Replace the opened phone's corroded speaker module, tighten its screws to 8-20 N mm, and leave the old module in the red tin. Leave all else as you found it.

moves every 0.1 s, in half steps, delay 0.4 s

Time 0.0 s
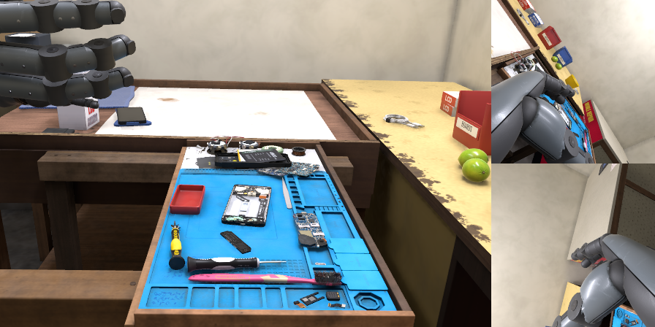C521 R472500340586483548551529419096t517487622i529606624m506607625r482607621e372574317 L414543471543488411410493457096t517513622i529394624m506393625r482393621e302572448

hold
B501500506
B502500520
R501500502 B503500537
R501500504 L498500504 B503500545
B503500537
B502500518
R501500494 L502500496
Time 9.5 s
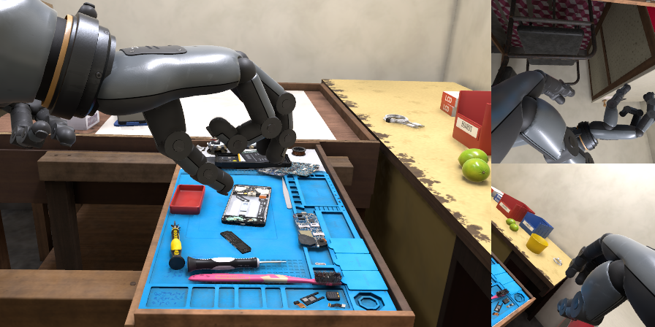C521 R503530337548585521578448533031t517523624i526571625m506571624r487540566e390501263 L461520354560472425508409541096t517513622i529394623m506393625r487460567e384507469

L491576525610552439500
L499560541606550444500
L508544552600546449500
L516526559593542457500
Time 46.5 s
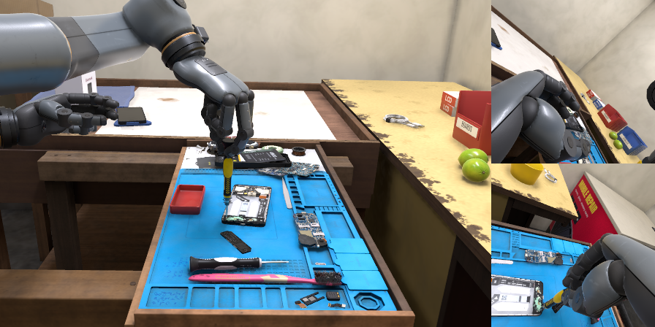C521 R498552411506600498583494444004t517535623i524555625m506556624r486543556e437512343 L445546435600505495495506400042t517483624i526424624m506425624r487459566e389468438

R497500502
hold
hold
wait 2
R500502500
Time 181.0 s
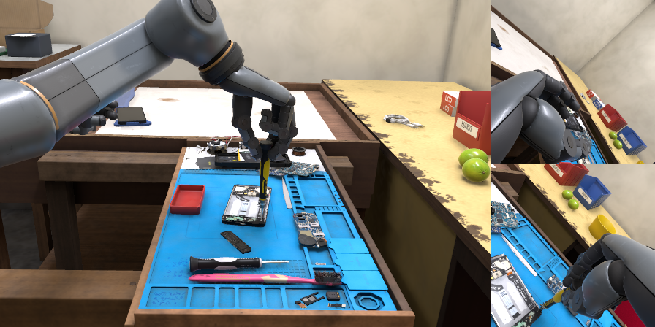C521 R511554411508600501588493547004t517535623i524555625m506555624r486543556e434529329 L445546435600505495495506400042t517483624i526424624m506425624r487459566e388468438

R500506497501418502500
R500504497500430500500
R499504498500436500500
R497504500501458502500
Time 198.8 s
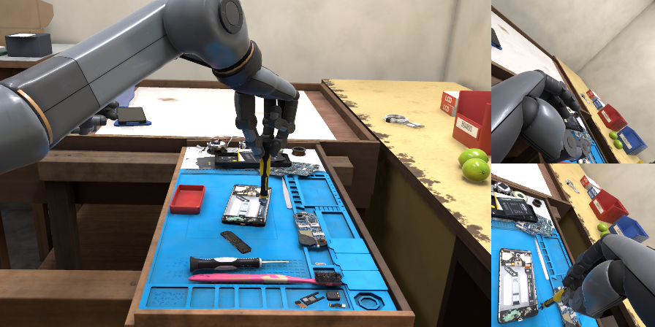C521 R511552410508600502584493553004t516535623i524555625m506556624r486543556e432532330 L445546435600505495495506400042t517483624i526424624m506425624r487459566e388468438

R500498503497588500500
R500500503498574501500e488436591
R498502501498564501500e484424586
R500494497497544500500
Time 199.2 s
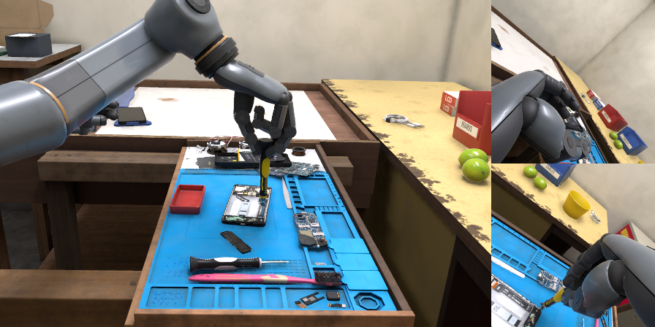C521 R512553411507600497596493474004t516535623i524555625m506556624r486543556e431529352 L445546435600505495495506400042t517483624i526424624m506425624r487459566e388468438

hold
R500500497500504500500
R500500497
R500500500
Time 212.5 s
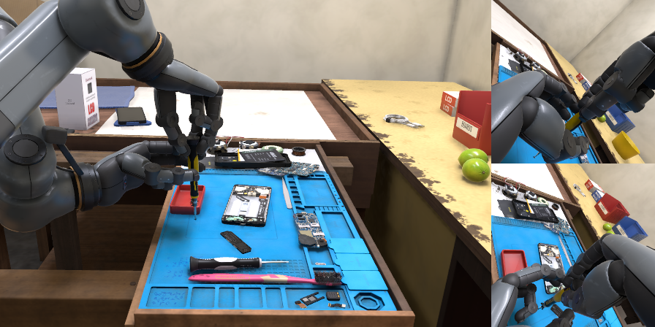C521 R485550403508600503572492569004t517535623i524555625m506556624r486543556e425540312 L485556404600505495495506400035t517479623i526428624m506427625r487460567e395502431

Lt500497500m500505500
Lt500497500i499506500m500505500
Lt500497500i499506500m500505500
Lt500496500i499507499m500505500
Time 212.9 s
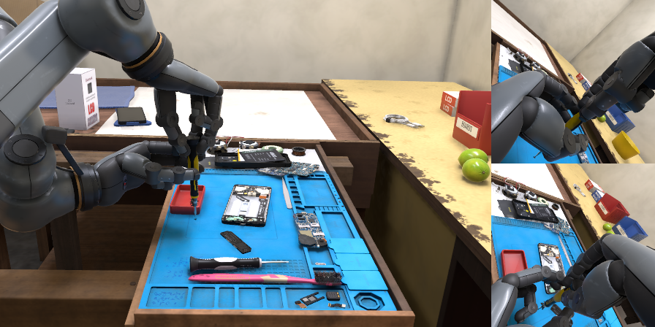C521 R485550403508600503572492569004t517535623i524555625m506556624r486543556e425539312 L485556404600505495495506400024t517474623i525434625m506434625r487460567e395502431

Lt500496500i500501499m500505500
Lt500496500m500505500
Lt500499500i500503500m500501500
Lt500494499i499507499m500503498r500500499
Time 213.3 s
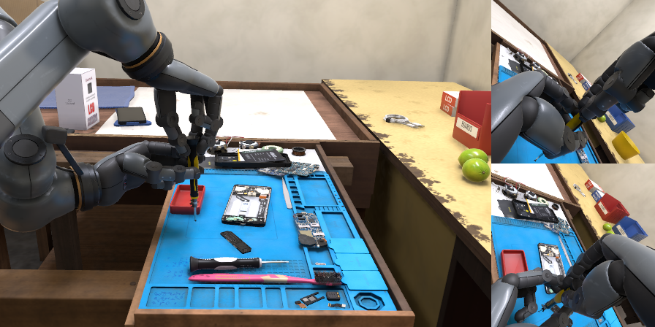C521 R485550403508600503572492569004t516534623i524555625m506556624r486543556e425539312 L485556404600505495495506400015t517471623i525439625m506440625r487460567e395502431

Lt501488496i499510497m500506496r500500497
Rt501508498 Lt501485495i499510496m500508496
Rt501510497i500495498 Lr500500497
Rt501511496m500495498 Lt501485496i499510497m500508497r500500497
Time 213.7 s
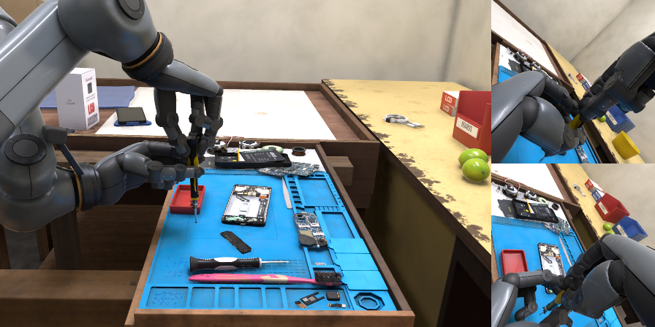C521 R485550403508600503572492569004t516534623i524555625m506556624r486543556e425539312 L485556404600505495495506400011t517469624i525440625m506442626r487460567e395502431

Rt501512496 Lr500500497
Lr500500497
Lr500500497
Rt501506498i500497499m500497499
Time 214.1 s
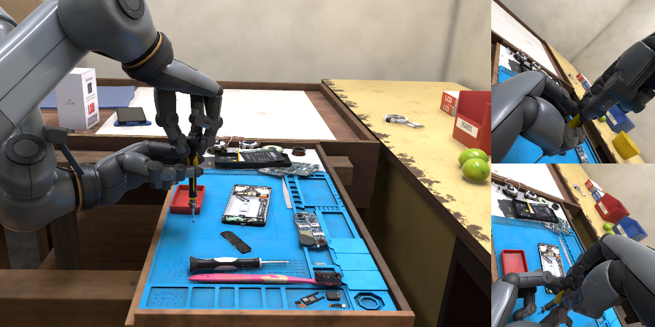C521 R485550403508600503572492569004t516534623i524555624m506555624r486543556e425539312 L485556404600505495495506400008t517467623i524442625m506443624r487460563e395502431

Rt500501500i500499500m500499500 Lr500499497
Rt500499500i500501500m500501500
Rt500499500i500502500m500502500
Rt500498500i500503500m500503500 Lt501490497i499508498m500506498r500499499
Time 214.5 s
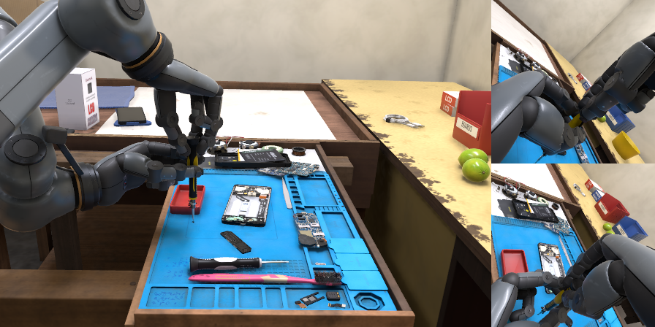C521 R485550403508600503572492569004t516535623i524555624m506556624r486543556e425539312 L485556404600505495495506400008t517467624i524442625m506443625r487460560e395502431

Rt500498500i500503500m500503500
Rt500492500i501511500m500511500r500499503 Li499508497r500499499
Rt501487500i501513500m500512500r500498506
Rt501491500r500498508
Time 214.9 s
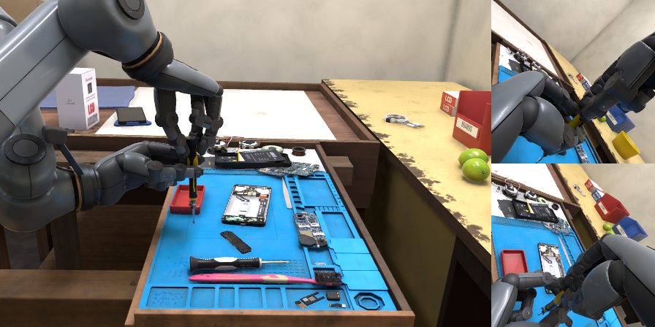C521 R485550403508600503572492569008t516532623i524556624m506557624r486543556e425539312 L485556404600506495495506400008t517467624i524442625m506443625r487459557e395502431

Rt501497500 Lt502488496i500505498
Rt500502500r500500505
Rr500500503
R500494500
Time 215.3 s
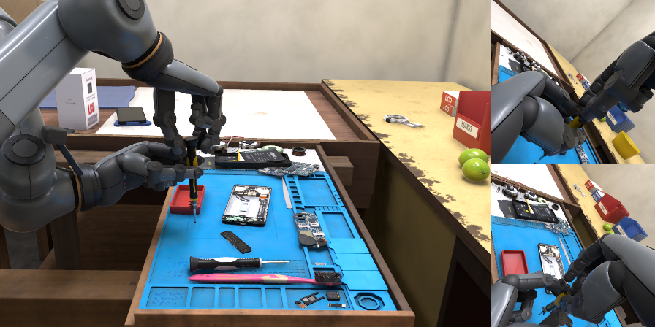C521 R485550404508600503572492569028t517523623i525568625m506568624r487541560e425539312 L485556404600506495495506400008t517468624i524444625m506444625r486458556e395502431

R499482498
R499470498
R498458501
R498460501
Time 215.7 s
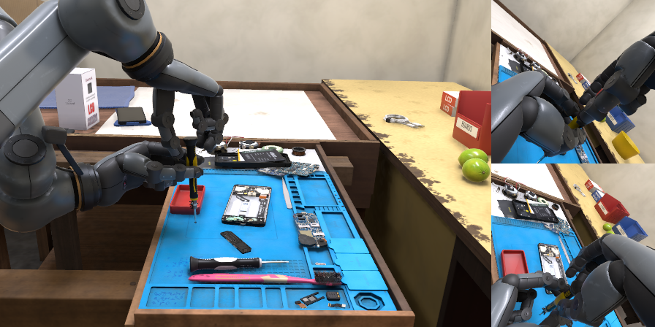C521 R485550404508600503572492569031t517523623i526571625m506570624r487540566e425539312 L485556404600505495495506400008t517468623i524443625m506444625r486458556e395502431

R500478500
R500494500
hold
hold
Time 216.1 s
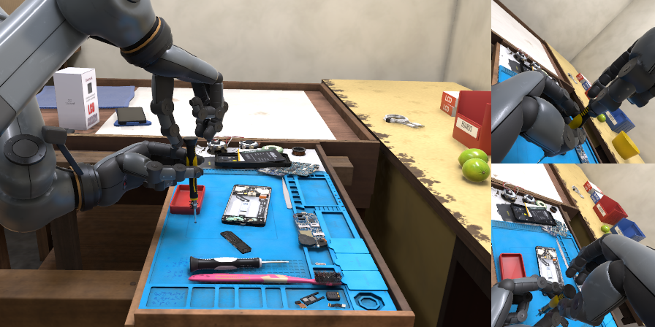C521 R484543404508600503572492569031t517523623i526571625m506570624r487540566e427536313 L485556404600505495495506400008t517468623i524443625m506444625r486458556e395502431

R509488483
R520480464
R529482444505506496500
R537490427508512491500 L499500498501502502500
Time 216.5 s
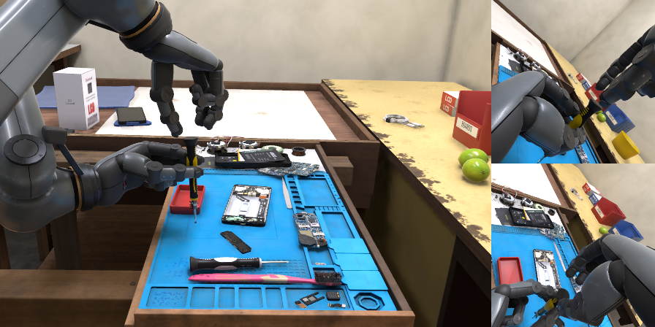C521 R484541403508600503572492569031t517523623i526571625m506570624r487540566e428536313 L485556404600506495495506400008t517468623i524443625m506444625r486458556e395502431

R541498414511516489500 L499498496509508508500e502478499
R542502408512518486500 L498494494517516515500e500456497
R544504407513518484500 L498492494521520519500t501487496i500506498m500505497
R542502411513518484500 L496494495522520521500t501488497
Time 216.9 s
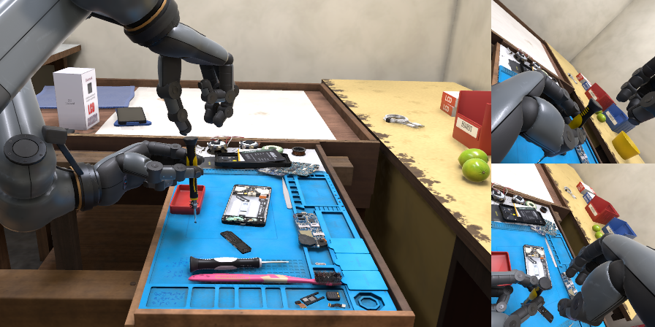C521 R491538392511599506575488565031t517523623i526571625m506570624r487540566e425536306 L485556404600506495494506400008t517468623i524443625m506444625r486458556e395502431

R536502423511516489500 L498494497522520521500
R532504437508512491500 L499496496522520521500
R524502453507510492500 L499496493519520521500
R515502468503506495500 L498494491519522521500
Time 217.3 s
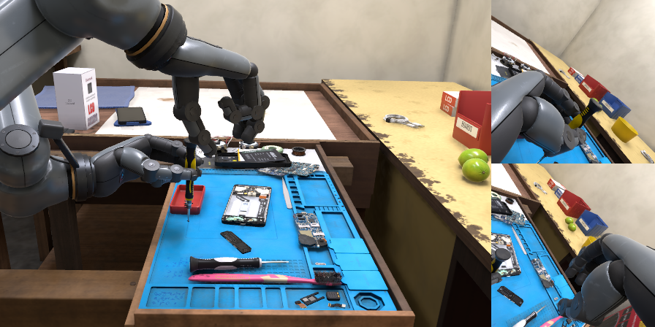C521 R500538373523596513580473553031t517523623i526571625m506570624r487540566e416539294 L484556402596520483480518404008t517468623i524443625m506444624r486458556e395492432

R506500485502504496500 L498494494521522519500
R502500496 L498494494522520521500e491466520
L499494493522520521500
L499494493521520519500
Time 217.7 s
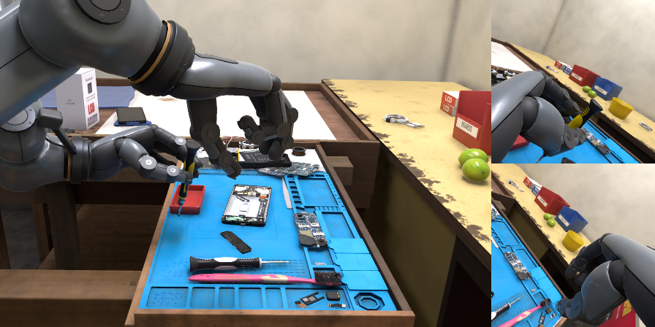C521 R506539362529594517582466546031t517523623i526571625m506570624r487540566e411541289 L484556400589538474462528412008t517468624i524443625m506444624r486458556e393484435

L499494493521520519500
L501494492522520521500
L501494492520522522500
L501494492520522522500t502487496
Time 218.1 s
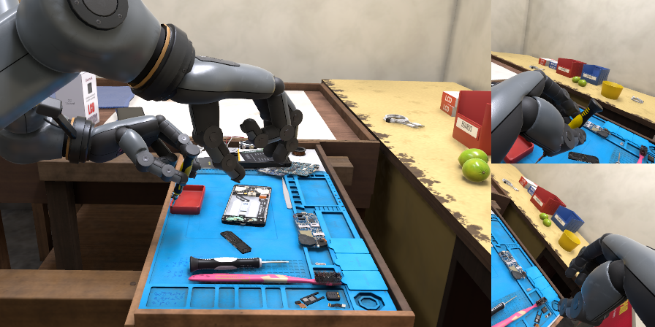C521 R506539361530594516582465545031t517523623i526571625m506570624r487540566e411542289 L483555399577556469445534424008t517468624i524443625m506444624r486458556e391477438

L499498493522520521500t502485496i499507498m500506498
L499500493521520519500t502487496i500506498m500505498
L500504490521520519500t501488496
L500510490522520521500t502487496
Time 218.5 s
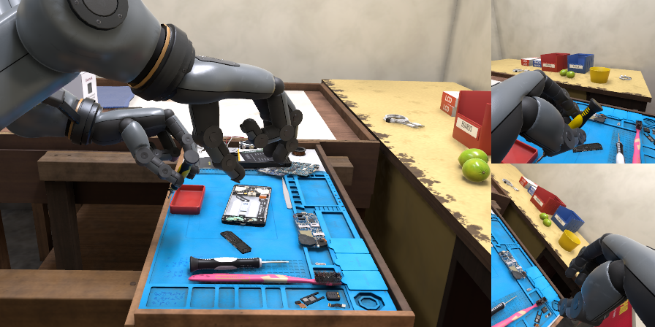C521 R506539362530594516582465545031t517523623i526571625m506570624r487540566e411542289 L483555397562572468428534439008t517468624i524443625m506444624r486458556e389470439

L501516489522520521500t501488497e500498487
L501520489519522521500t502486496e504510502
L500524490519522521500t501488497e508520514
L500526490522520521500t502486496e512530518
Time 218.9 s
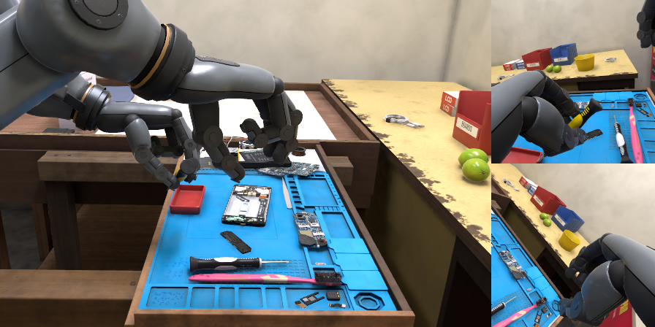C521 R506539362530594516582465545031t517523623i526571625m506570624r487540566e411542289 L482557395545585473416531456008t517468623i524443625m506444624r486458556e387466436

L501528489522520521500t501488497i500505499e515540522
L500530490522522521500t502487496
L500530490521522519500t501488496
L498532488521522519500
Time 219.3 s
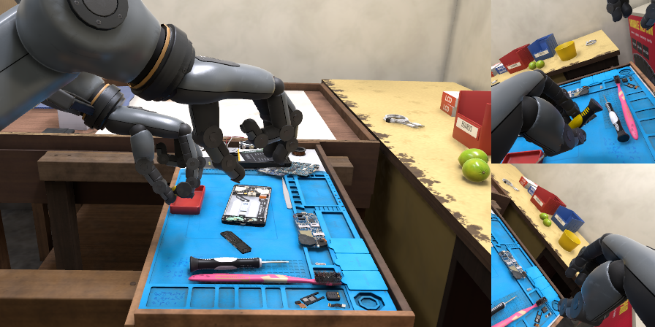C521 R506539362530594516582465545031t517523623i526571625m506570624r487540566e411542289 L482562393528594481406522473008t517468624i524443625m506444624r486458556e389470437

L500532490518520516500i500506498
L498532491514516514500
L499530496509510508500
L500528497
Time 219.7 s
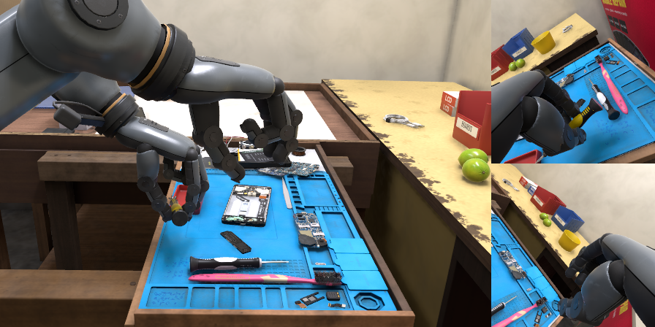C521 R506539361530594516582465545031t517523623i526571625m506570624r487540566e411542289 L481569391511599493401510490008t517468623i524443625m506444624r486458556e392480440

L499526498
L500520500500500500500t501491498i500504499m500504499
L500512500t500497499i500501499m500501499
Lt500501500i500499500m500499500
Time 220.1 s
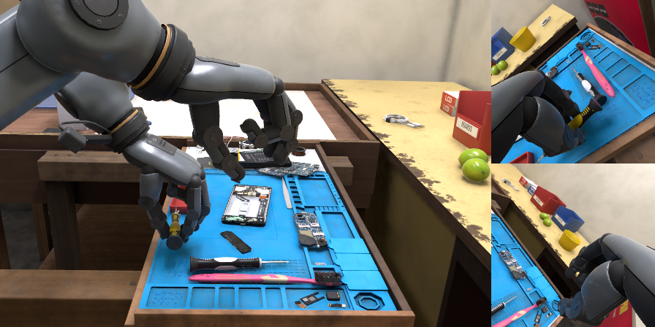C521 R506539361530594516583465545031t517523623i526571625m506570624r487540566e411542289 L481576390503600500400503499008t517468623i524443625m506444624r486458556e394487439

Lt500501500i500499500m500499500
Lt500502500i500498500m500498500
L498500501t500502500i500497500m500498500
Lt500505500i501493500m500493500r500501502
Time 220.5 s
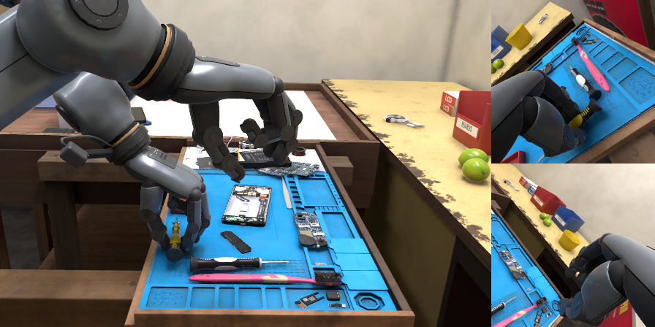C521 R506539361530594516582465545031t517523623i526571625m506570624r487540566e411542289 L481579390503600500400503499010t517469623i524442625m506443625r486458556e394489438

Lt500507500i501490500m500490500r500501505
Lr500500506
Lt500502500r500501505
Lr500501505
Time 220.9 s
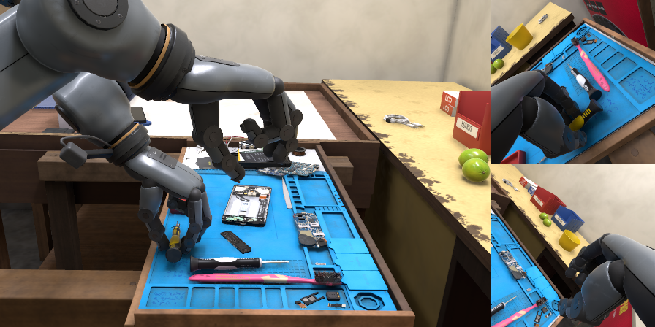C521 R506539361530594516582465545031t517523623i526571625m506570624r487540566e411542289 L481579390503600500400503499016t517472624i525439625m506440625r486458557e394489438

Lr500501504
hold
Lr500500502
hold
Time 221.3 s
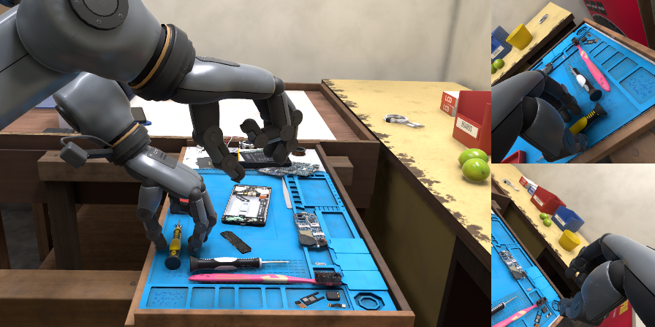C521 R506539361530594516582465545031t517523623i526571625m506570624r487540566e411542289 L481579390503600500400503499028t517475623i526431625m506431625r487459563e394489438

Lt500502501
hold
hold
Lt500503500
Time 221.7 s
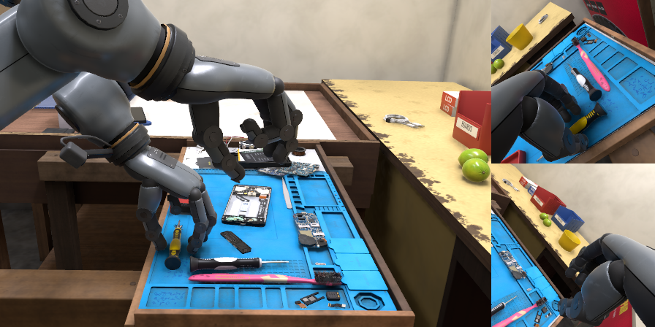C521 R506539361530594516582465545031t517523623i526571625m506570624r487540566e411542289 L481579390503600500400503499028t517475623i526431625m506431625r487460567e394489438

hold
hold
hold
Rt500495501i501506501m500495497 Lt500503500
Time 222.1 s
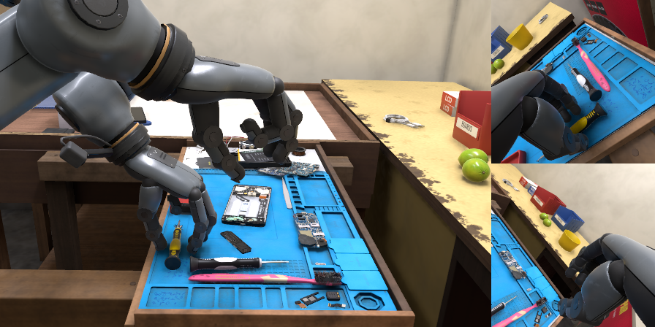C521 R506539361530594516582465545031t517523623i526571625m506570624r487540566e411542289 L481579390503600500400503499028t517475624i526431625m506431625r487460567e394489438

Rt500484502i502518502m500483486
Rt500472501i503527501m500477470
Rt500471498i502525499m500480460
Rt501479497i502518497m500490467
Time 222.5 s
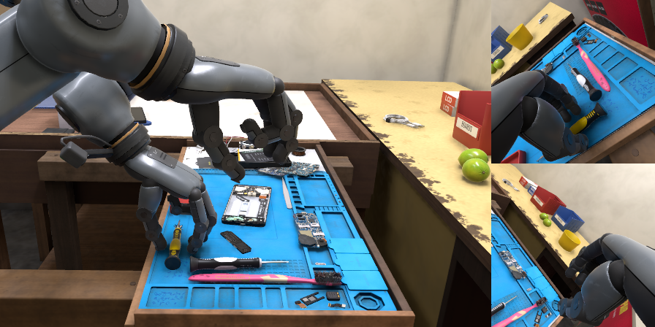C521 R506539361530594516582465545032t517522623i526572625m506570624r487540566e411542289 L481579390503600500400503499028t517475623i526431625m506431625r487460567e394489438

Rt500489497m500497485 Lt500503501
Rm500498494 Lt500504501
Rm500500496
hold
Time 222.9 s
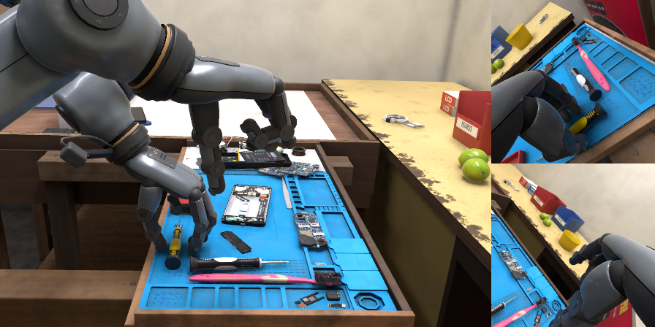C521 R506539361530594516582465545065t517492623i529602625m506544583r487540566e411542289 L481579390503600500400503499028t517476623i526431625m506431625r487460567e394489438

Rt500504501i500496501 L500494500
Rt500510502i499491501 L500480500
Rt500511501i499489500 L498462504t500501500
Rt500512500i499492499 L494452512502500496500t500497500
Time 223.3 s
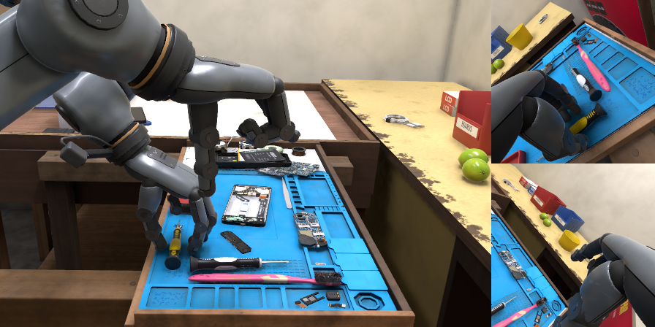C521 R506539361530594516582465545070t517487622i529604624m506544576r487540566e411542289 L481579390503600500400503499028t517476624i526431625m506431625r487460567e394489438

Rt500511496i500496498 L490448526501498492500
Rt500512489i500495493 L481446543500498484500
Rt500512485i499490486 L475440555499496480500
Rt500510488i499489485 L470436565501496479500
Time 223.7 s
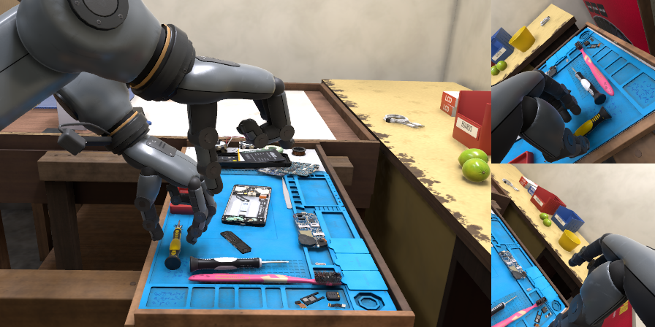C521 R506539361530594517582465545052t517499623i528590626m506544575r487540566e411542289 L481572391504600500400504499031t517478624i526431625m506431625r487460567e393484440

R498504504498500501500t500510493i499490489 L469438570501496479500
R497516515498502504500t500510498i499490496 L468446576501496479500
R495528529498504507500t500502499i500501500 L469458583501496482500
R495542542495508509500t500504499i500499499m500500499r500500499 L470472590502496486500
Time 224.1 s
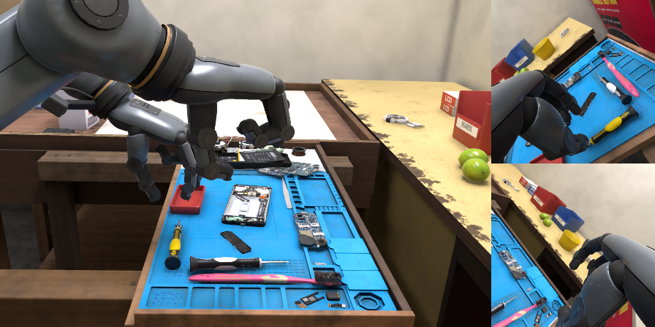C521 R506539361530594517582465545031t517514610i527579613m506544575r487540566e411542289 L476559402518598501402518497028t517476624i526431625m506431625r487460567e386466445

R494552551494508512500t500499500i500497500m500499500r500500501 L470484595501496489500e458482563
R492560557494510512500t500502500 L470490595501496489500e457492568
R493564562493510513500t500502500i499495500r500500501 L470492595501498489500e452500571
R491566563494510515500t500501500i500499500 L469492596501498489500
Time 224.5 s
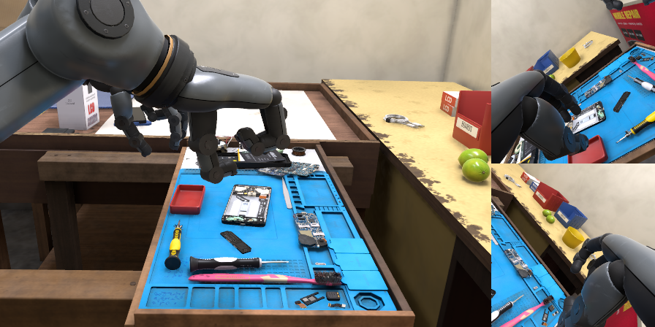C521 R505545367526596513585470543022t517521607i526575609m506544575r487540566e413543293 L470549419532595502406532494028t517476624i526431625m506431625r487460567e376455456

R492562560494510515500t500498500i500499500m500501500 L469492593501496489500e442518582
R492558555493508513500t500499500 L473492585503496490500e439532584
R497550548494504512500t501502500i500496499m500500499r500500499 L477492574501498492500e437540578
R499548541496502514500t500503500i500499500m500500499 L480494562499498493500e444538562
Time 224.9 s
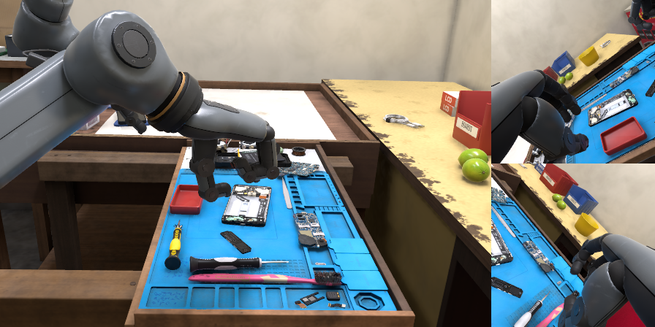C521 R503559379517598507591482538016t517524607i526569609m506543575r487540567e417547303 L463547440540591503409541493028t517476624i526431625m506431625r487460567e365455471

R501542537496502514500i500497499 L486496544501498494500e459530542
R504538530496500511500i500501500m500500501 L493498523
R502528522496500508500m500500501
R500514510
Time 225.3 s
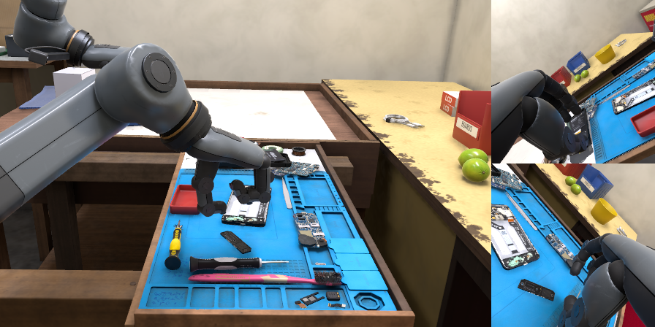C521 R502570390507600502594493534015t518524608i526567609m506544574r487540566e420548314 L458546456546589504412546491028t517476624i526431625m506431625r487460567e352462487

hold
hold
R500512500r500500501
R500528500501498502500
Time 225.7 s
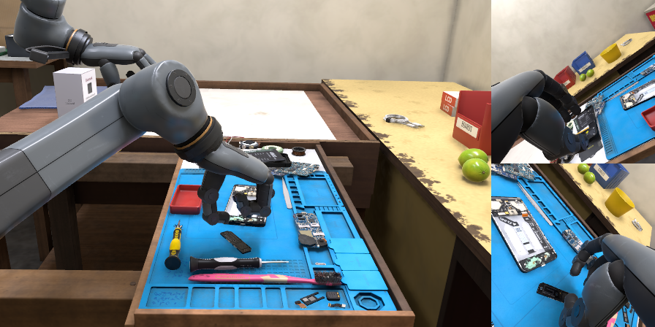C521 R502577395500600500594500534014t517525607i526567608m506544575r487540566e421548320 L457545459547588505412548491028t517476624i526431625m506431625r487460567e350464490

R500530500
R500524500
R500520500
R500518500
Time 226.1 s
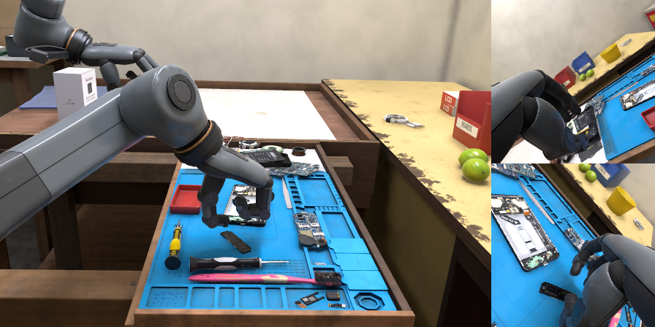C521 R502579395500600500594500535014t517525607i526567608m506544575r487540567e421549320 L457545459547588505413548491028t517476624i526431625m506431625r487460567e350464490

R500510500
hold
hold
R500502500
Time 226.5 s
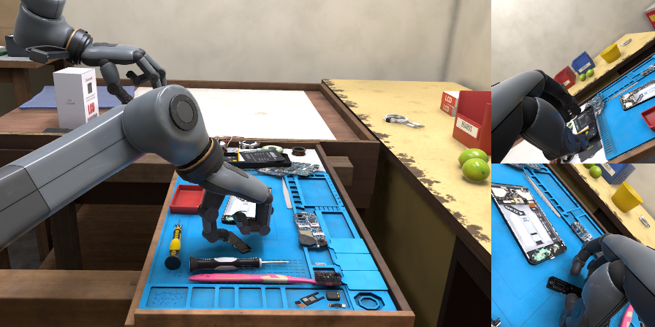C521 R502584395500600500594500535014t517525607i526567608m506544575r487540567e420550320 L457545459547588505412548491028t517476624i526431625m506431625r487460567e350464490

R500506500
hold
hold
hold
R500502500
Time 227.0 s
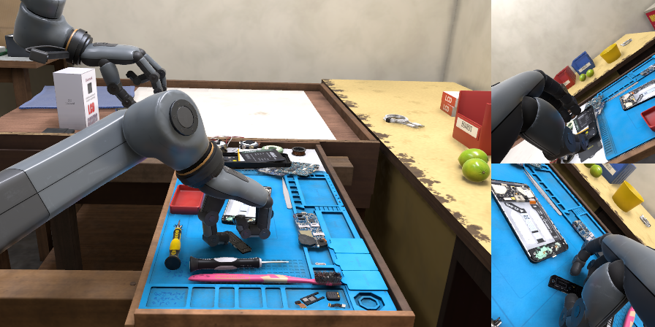C521 R502585395500600500594500535014t517525607i526567608m506544575r487540567e420551320 L457545459547588505412548491028t517476624i526431625m506431625r487460567e350464490

R500506500
hold
hold
hold
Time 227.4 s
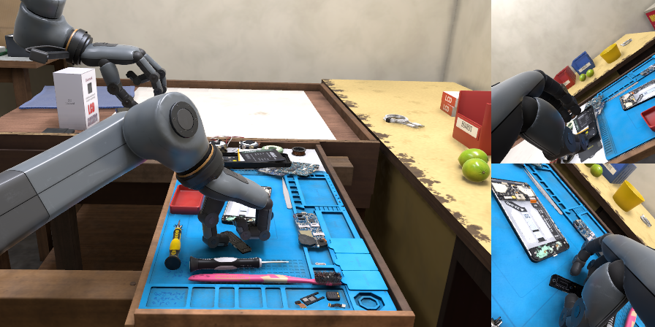C521 R502585395500600500594500535014t517525607i526567608m506544575r487540567e419551320 L457545459547588505412548491028t517476624i526431625m506431625r487460567e350464490

R502500499i500500501
R504498499t500502501i500498501
R504496499t500505500i499495500
R502498499
Ri499495500
Ri499495500
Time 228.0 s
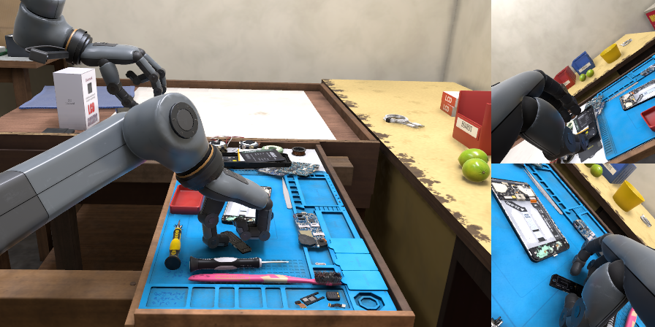C521 R502585395500600500594500535014t517525607i526567609m506544575r487540567e420550320 L457545459547588505412548491028t517476624i526431625m506431625r487460567e350464490

Rt500501500i499495500
Rt500502500i500495500
Rt500503500i500495500
Rt500500499i500498499r500500499
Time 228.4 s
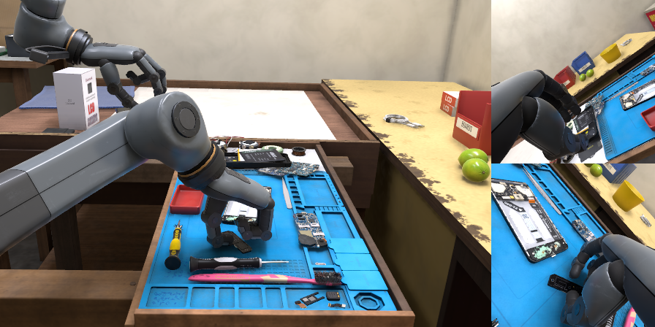C521 R503585395500600500594500535006t517530607i525562609m506544575r487540567e420550320 L457545459547588505412548491028t517476624i526431625m506431625r487460567e350464490

Rt501504498i500495497m500500497r500500497
Rt501508496i499493495
Ri499493495m500500497r500500497
Rt501511496i499490495m500500497r500500497
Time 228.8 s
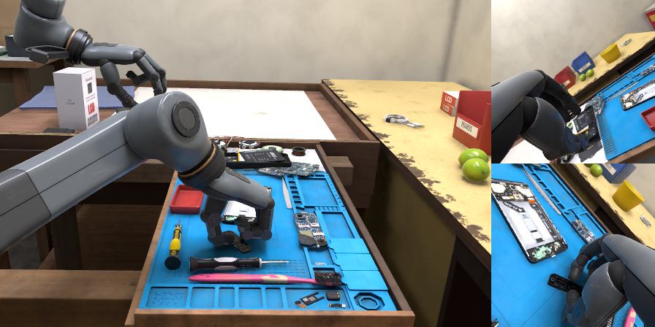C521 R503585395500600500594500535004t517530608i525558610m506544575r487540567e420550320 L457545459547588505413548491028t517476624i526431625m506431625r487460567e350464490

Rt502511496m500500497r500500497
Rm500500497r500500497
Rm500500497r500500497
hold
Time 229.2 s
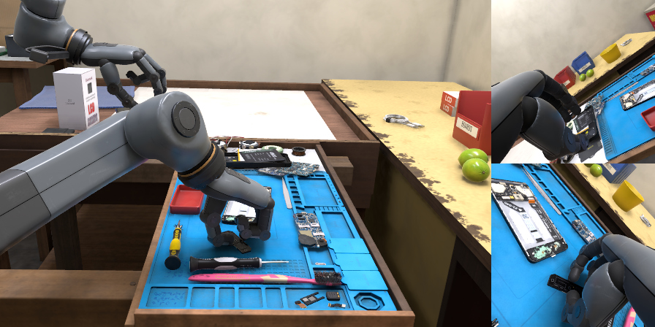C521 R502585395500600500594500535004t517530608i525557609m506544572r487540564e420550320 L457545459547588505412548491028t517476624i526431625m506431625r487460567e350464490

R500498500i499490494m500500497r500501497
R500492500500504500500
R499484498500510500500m500500497
R492486496500532500500r500501499
